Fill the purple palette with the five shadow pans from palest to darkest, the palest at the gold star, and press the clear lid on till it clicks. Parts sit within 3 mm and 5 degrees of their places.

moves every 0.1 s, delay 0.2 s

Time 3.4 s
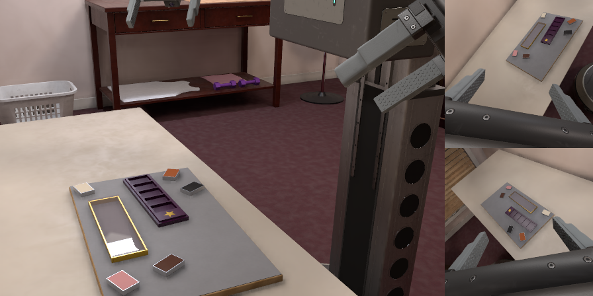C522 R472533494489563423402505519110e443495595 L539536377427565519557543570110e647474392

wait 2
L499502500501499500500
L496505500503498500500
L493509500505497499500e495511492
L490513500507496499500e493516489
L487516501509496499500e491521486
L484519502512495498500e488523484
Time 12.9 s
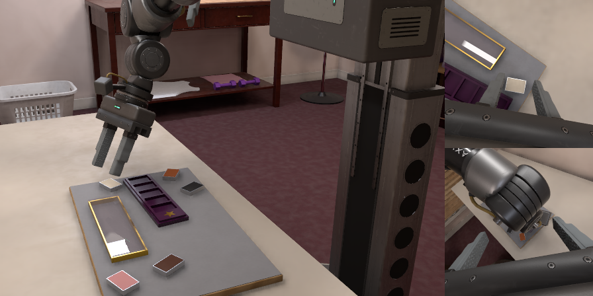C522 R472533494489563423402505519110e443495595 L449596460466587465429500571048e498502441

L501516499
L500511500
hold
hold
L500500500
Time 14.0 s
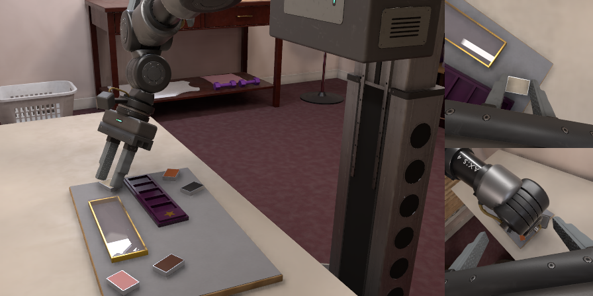C522 R472533494489563423402505519110e443495595 L449602460466587465429500570037e498507442

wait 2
L500491500
L501483499500501500500
L504478496500508500500
L509480493500517500500
L513484488500527500500
L517488486500535500500e523480444
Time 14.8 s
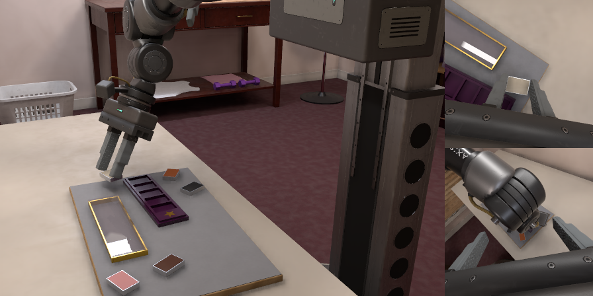C522 R472533494489563423402505519110e443495595 L450596459464587467433500575037e498503439

L519492484500539500500e531482437
L520494484501540500500
L520497484501540499500
L521498485501541500500
L521500485500541500500
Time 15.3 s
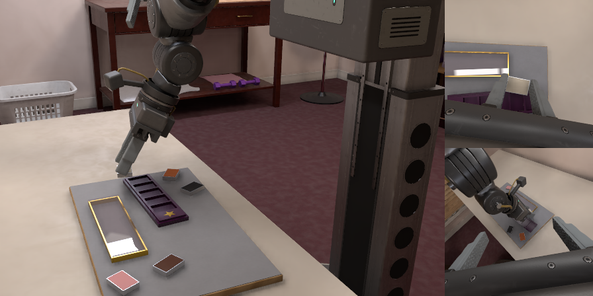C522 R472533494489563423402505519110e443495595 L458591453452587493486500599037e509494414

L521501484500541500500e543503456
L521502484501540500500e542507462
L522503484501541500500e537510469
L523507484501541500500
L522510484500539500500
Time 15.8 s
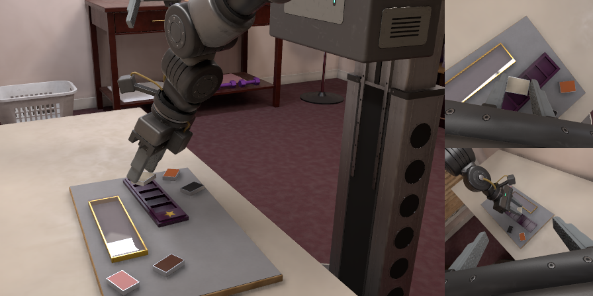C522 R472533494489563423402505519110e443495595 L468591445458587524551500586037e529495390

L518513487500532500500e510508493
L513514490500523500500e507514495
L507510495500513500500
L503504498500505500500
hold
